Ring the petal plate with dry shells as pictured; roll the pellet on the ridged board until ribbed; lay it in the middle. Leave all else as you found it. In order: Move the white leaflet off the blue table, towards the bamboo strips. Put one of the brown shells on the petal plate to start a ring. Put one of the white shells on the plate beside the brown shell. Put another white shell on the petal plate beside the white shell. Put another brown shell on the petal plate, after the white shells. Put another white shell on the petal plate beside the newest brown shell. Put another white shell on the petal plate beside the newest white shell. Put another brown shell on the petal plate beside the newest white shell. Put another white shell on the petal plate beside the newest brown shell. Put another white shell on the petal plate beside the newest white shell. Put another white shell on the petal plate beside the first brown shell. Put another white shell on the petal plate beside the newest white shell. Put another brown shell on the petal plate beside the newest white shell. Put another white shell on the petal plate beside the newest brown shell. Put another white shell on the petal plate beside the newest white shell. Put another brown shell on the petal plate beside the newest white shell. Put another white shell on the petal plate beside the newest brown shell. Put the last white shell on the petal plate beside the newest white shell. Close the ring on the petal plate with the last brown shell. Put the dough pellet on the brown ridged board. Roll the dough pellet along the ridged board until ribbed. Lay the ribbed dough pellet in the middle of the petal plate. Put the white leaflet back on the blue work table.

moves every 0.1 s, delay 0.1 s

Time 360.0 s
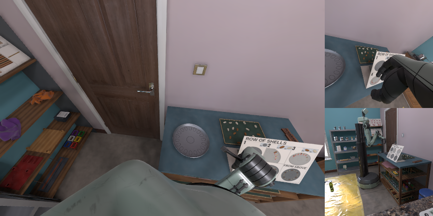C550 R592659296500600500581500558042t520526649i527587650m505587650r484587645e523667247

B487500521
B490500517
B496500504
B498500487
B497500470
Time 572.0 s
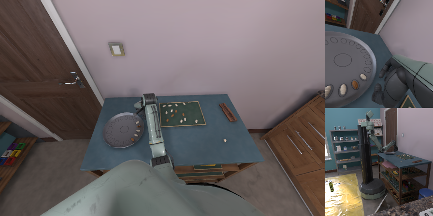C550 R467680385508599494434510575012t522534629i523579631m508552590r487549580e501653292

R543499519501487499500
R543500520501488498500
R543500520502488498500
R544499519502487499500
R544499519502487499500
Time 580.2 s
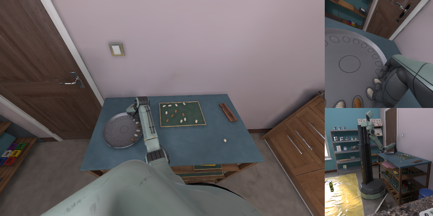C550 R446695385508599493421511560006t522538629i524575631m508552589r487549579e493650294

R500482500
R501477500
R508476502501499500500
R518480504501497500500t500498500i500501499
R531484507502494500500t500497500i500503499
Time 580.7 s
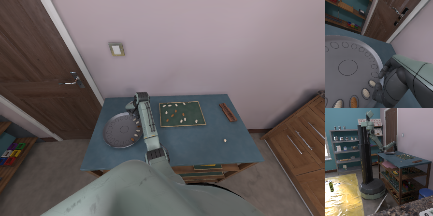C550 R449684386508600495420510559006t522538629i524575631m508552589r487549579e494649297

R541488510503493500500
R546494511503492500500
R547498512503492499500
R547500512503492499500
R547500512504492500500
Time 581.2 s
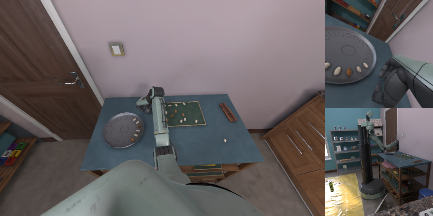C550 R472680392509600502412507547010t522536629i524578630m508552589r487549579e505647301

R547500511504492500500
R548500511503492500500
R548499512503491500500
R547499512504491500500
R547500511504492500500
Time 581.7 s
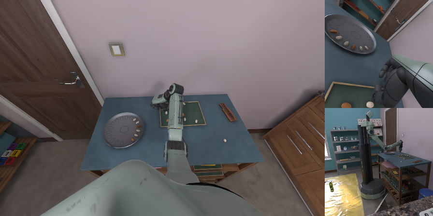C550 R498680400507599511405503532010t522535629i524578630m508552589r487549579e518642306

R547500510503492500500
R544499510503492500500
R540499510503493500500
R530500508503495500500
R520500505502497500500
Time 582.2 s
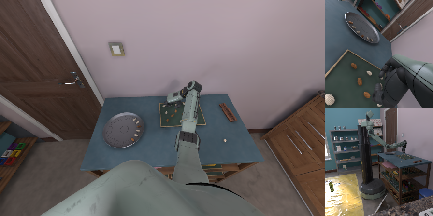C550 R522680406504598518402500518010t522535629i524578630m508552589r487549579e530633313

R509500502
hold
hold
R499515500
R500529500
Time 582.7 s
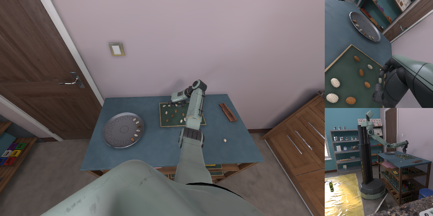C550 R526680407503598520401500516010t522535629i524578630m508552589r487549579e531632314

R500533500500501500500
R500528500
R499519499
R499510500
R500504500
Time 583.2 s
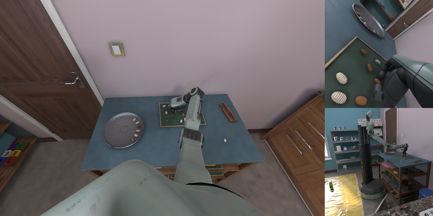C550 R525695407503598519401500517010t522535629i524578630m508552589r487549579e531633313

hold
Rt500502500i500499501
Rt500505500i500496501
hold
Ri500495500
Ri501495500
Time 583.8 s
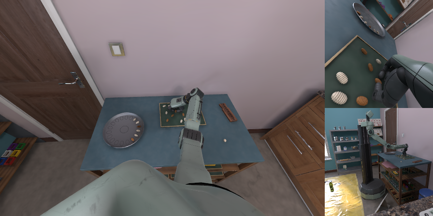C550 R525695407503598519401500517004t522540629i524575631m508552589r487549579e531633313

Ri501495500
Rt500501500i501496501
Rt500503500i500497501
Rt500499500i499500500
Rt500501499i500499499m500500499
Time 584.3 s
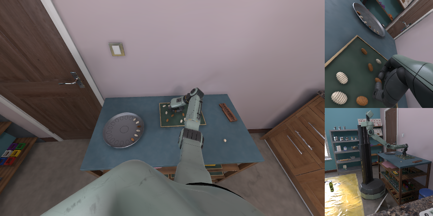C550 R525695407504598519401500517001t522541629i525569631m508552589r487549579e531633313

Rt500502498i500497498m500500496r500500496
R500496500
R500490500t501503499m500500496
R500483500m500500496r500500497
R500478500i501497499m500500496r500500497
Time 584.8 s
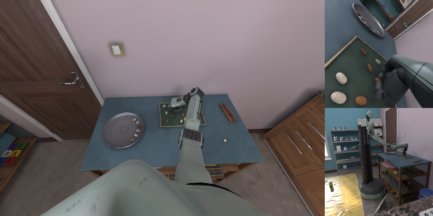C550 R525691407504598519402500517000t522541628i524569630m508552584r487549575e531633313

R500477500t500503499m500500496r500500497
R500480500m500500496r500501497
R500489500
R500497500
Ri500496499m500501499r500501498
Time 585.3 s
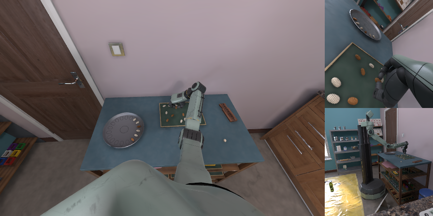C550 R525683407504598519402500517000t522542628i525569630m508552579r487550571e531633313

hold
R498499500
R490499498
R480499496499501500500
R466499494497502499500
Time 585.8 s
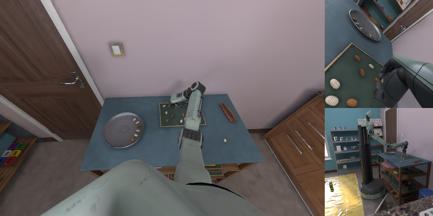C550 R522683406504598519402500518000t522541628i524568631m508553578r487551569e528635312

R455499493497502499500
R450499492497502499500
R448500491496502500500
R448501491496502500500
R448501491496503500500
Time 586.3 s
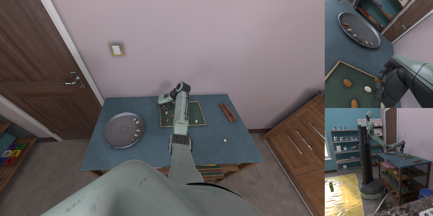C550 R497683402506599512402503521000t522541628i524568631m508553578r487551569e515640309

R448500491497503500500
R448500491497502500500
R447500491496502500500
R448499491496502500500
R448500491497502500500
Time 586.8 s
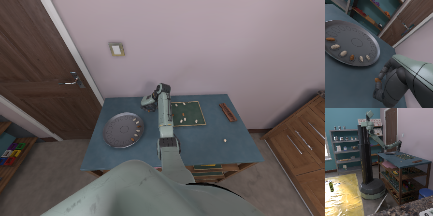C550 R465683395508600504404506526000t522541628i524568631m508553578r487551569e501642307

R448501492497502500500
R451504491497502501500
R457508492497502501500
R468512494
R479514497499500500500
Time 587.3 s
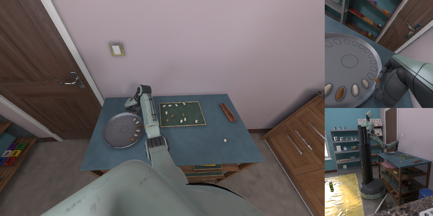C550 R441686391508600498405508529000t522541628i524568631m508553578r487551569e490640307

R490517498
R497519499
R500517499t500503499i501496497
R501510500t500502499i501497498
R501504500t500501500i500499500
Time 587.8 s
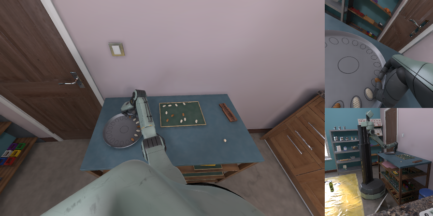C550 R437695390508600497405509529000t522541629i525568631m508553578r487551569e488640306

R500501500t500499500i500500501
Ri500501500
Rt500499500i500501500
Rt500499500i499502500
Rt500497500i499504500
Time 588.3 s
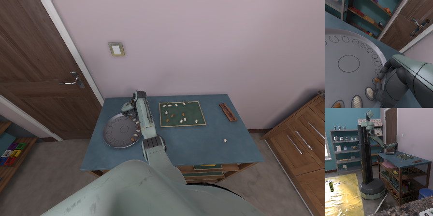C550 R437695390508600497405508529002t522540629i525569631m508553578r487551569e489640306

Ri499505500m500499504r500499503
Rt500499500m500500507r500499506
Rm500499508r500499507
Rm500500507r500499507
Ri500500499m500499504
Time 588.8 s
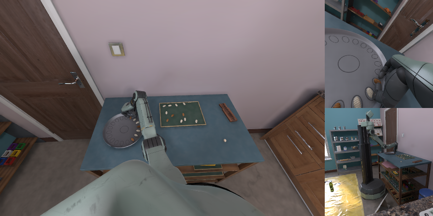C550 R437695390508600497405508529006t522538629i524575631m508552585r487549575e489640306

Rm500500503r500499503
hold
Rr500500501
R500499500
R500495500
R500489500
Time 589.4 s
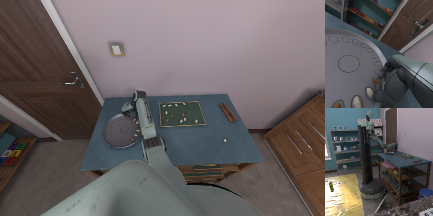C550 R437694390508600498405508529006t522538629i524575630m508552589r487548580e489640306

R500482500
R502477500500501500500
R509476504500503500500
R517480508500506501500t500498500i500502500
R529484513500509501500t500497500i499503500
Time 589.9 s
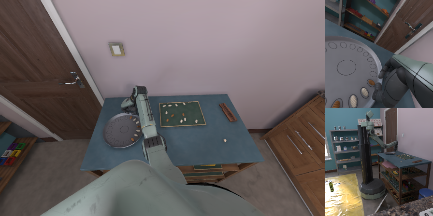C550 R443682393507600498407507535007t522538629i524576630m508552589r487548580e490640307

R539489516500512501500
R544494519500513501500i500501500
R545498519501514501500
R545500520501514501500
R545500520501514501500
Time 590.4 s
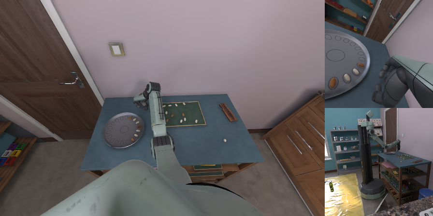C550 R464680403504600497417505556010t522536629i523577630m508552589r487548580e501640308

R545500519501514501500
R545500519501514501500
R545500519502514501500
R544499519502514500500
R542500518501513500500
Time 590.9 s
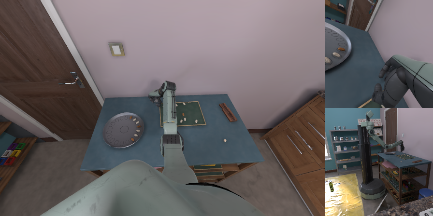C550 R492680415501600498438502578010t522536629i524577630m508552589r487548580e511639310

R537499516502512500500
R528500512502510500500
R519499508501506500500
R509500504
R502500501
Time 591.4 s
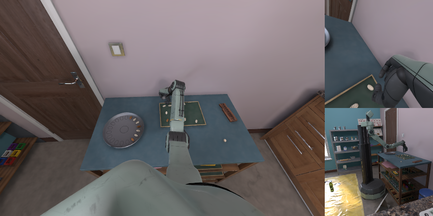C550 R503680420500600500448500585010t522536629i524577630m508552589r487548580e516637312

hold
hold
R500515499500501500500
R500530499
R500534499500501500500
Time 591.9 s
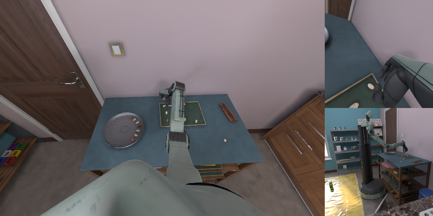C550 R503687420500600499448500586010t522536629i524577630m508552589r487548580e516638311

R500528500
R500520500
R500511499
R500504499
hold
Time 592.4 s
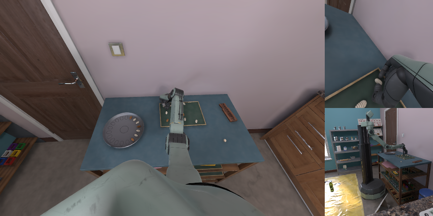C550 R503696420500600500449500586010t522536629i524577630m508552589r487548580e516639311

hold
Rt500502500i500499500
Rt500505500i500496500
hold
Ri500496500
Ri500495500
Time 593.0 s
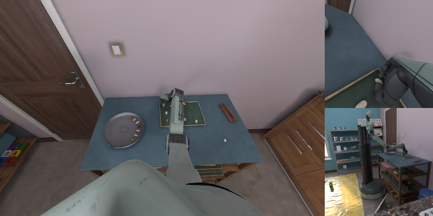C550 R503696420500600500449500586004t522540629i524575630m508552589r487548580e516639311

hold
Rt500501500i500495500
R501502499t500503500i500495500
Rt500503500
Rt500499500i500499500
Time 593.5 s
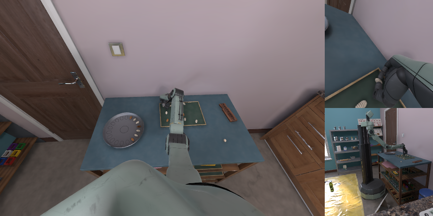C550 R503696420500600500449500586000t522542629i524570631m508552589r487548580e516639311

Rt501501498i501498498m500500499r500500498
Rt501502498i501497498m500500496r500500496
R500501500t501504498i501496498
R500497500m500500496r500500496
R500491500m500500496r500500497
R500483500t500503499m500500496r500500497
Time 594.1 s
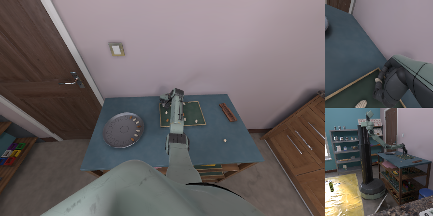C550 R503695420500600500449500586000t523542628i525569631m508552585r487548575e516639310

R500477499m500500496r500501497
R500477500
R500480500m500501497r500501497
R500488500
hold
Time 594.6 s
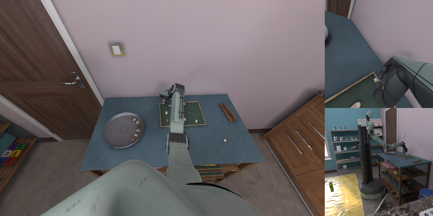C550 R503684420500600500449500586000t522542628i525569630m508553579r487550571e516638311

Rm500500499r500501499
hold
R499500500
R492499497500497499500
R483498493500493499500
R471498489500488499500
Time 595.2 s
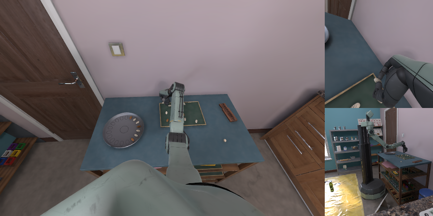C550 R500683419501600500446500584000t522542628i525569630m508553578r487551569e514638311

R461499486500484498500
R457500484499483497500
R455500483499482498500
R455499484500481498500
R455500483500481498500
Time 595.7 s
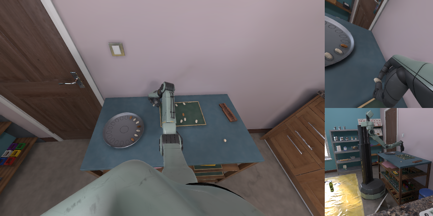C550 R478683410505600501423503563000t522542628i525569630m508553578r487551569e505639310

R455500483500482498500
R455500483500482498500
R455499483500482498500
R456500483500482499500
R455500483501482499500
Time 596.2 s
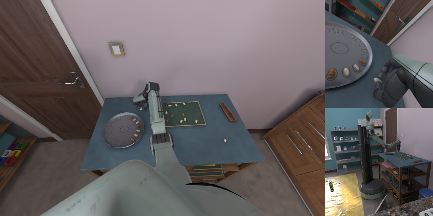C550 R454683401509599504406507532000t522542628i525569630m508553578r487551569e494637311

R456501483501482498500
R458504483501483498500
R462508485501485499500
R472511489501488500500
R482514493501492500500
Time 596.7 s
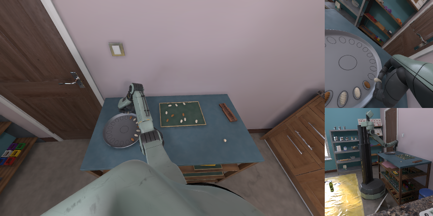C550 R431686392510599509401510501000t522542628i525569630m508553578r487551569e483633311

R492517497
R498518499
R501515500
R501510500i500497499
R500505500t500501500i500499500
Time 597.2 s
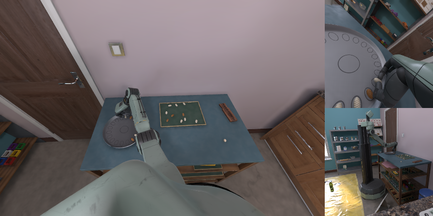C550 R428695391510599510401510497000t522542628i525569630m508553578r487551569e482633311

Rt500499500i500501500
hold
Rt500499500i500502500
Rt500496500i499505500m500499505r500499504
Rt500497500m500500507r500499506
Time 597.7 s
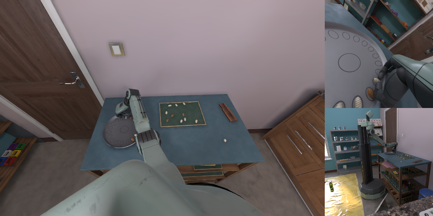C550 R428695391510599511401510497002t522541628i525570631m508553578r487551569e482633311

Rm500499508r500499507
Rm500500507r500499506
Rm500500503r500499504
Rm500500503r500499503
hold
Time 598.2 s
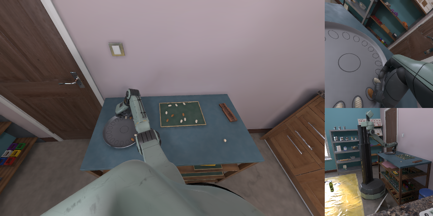C550 R428695391510599511401510497006t522538628i524574631m508552588r487548579e482633311

Rm500500502
R500499500
R500495500
R500489500
R500482500
R502477500
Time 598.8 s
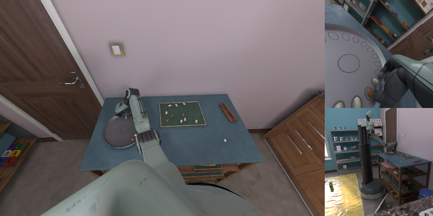C550 R428692391510599511401510497006t522538628i524574631m508552590r487548579e482633311

R510477501
R521480503499500501500t500498501i500502500
R535484505499501502500t500497501i500503500
R546489506500502502500
R552495507500502502500
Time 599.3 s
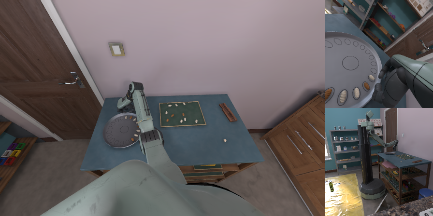C550 R439681393508599511400508498009t522536629i524577631m508552590r487548579e490636311

R554498507499502501500
R554500507499502501500
R554500508500502502500
R554500508500503502500
R554500507499503501500
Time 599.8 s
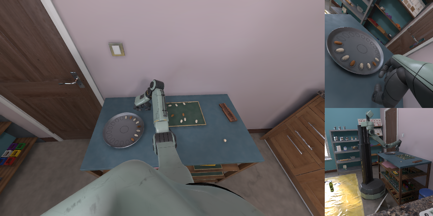C550 R469680397504599511400504502010t522535629i524577631m508552590r487548579e505638312

R554500507499502501500
R553500508500502501500
R550500507500502501500
R545500506500502501500
R534499504
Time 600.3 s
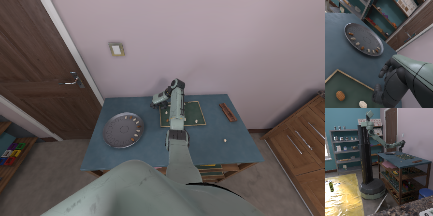C550 R498680401502599510400501506010t522535629i524577631m508552590r487548579e519634314

R522500502500501500500
R510500502
R503499501
R500499500500500500500
hold
